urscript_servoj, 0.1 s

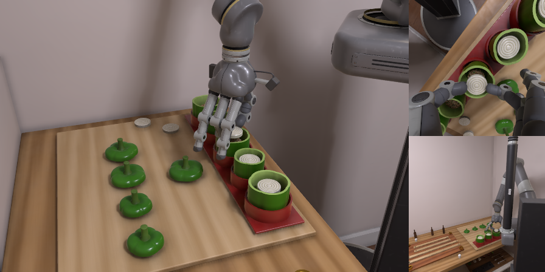R joints -20 33 18 135 -41 18 -14, 351 225 97, 0 2 -100, 17 99 2, 36, tips 0 -31 158, 30 100 174, 0 28 160, -30 100 174. Torso joints 912. Base. Camera 62 1021 569, 36 -79 -50, -91 -41 -1
servoj([-0.3416, 0.5753, 0.3229, 2.3599, -0.7089, 0.3126, -0.2508])
rq_move(194)
set_thumb([0.000, -0.031, 0.158])
set_index([0.030, 0.100, 0.174])
set_middle([0.000, 0.028, 0.160])
set_ring([-0.030, 0.100, 0.174])
set_torso([0.912])
set_base([0.000, 0.000, 0.0000])

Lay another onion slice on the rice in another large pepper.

servoj([-0.3578, 0.5838, 0.3061, 2.3605, -0.7155, 0.2963, -0.2350])
rq_move(219)
set_thumb([0.000, -0.028, 0.156])
set_index([0.030, 0.100, 0.173])
set_middle([0.000, 0.023, 0.158])
set_ring([-0.030, 0.101, 0.174])
set_base([0.000, 0.000, 0.0003])
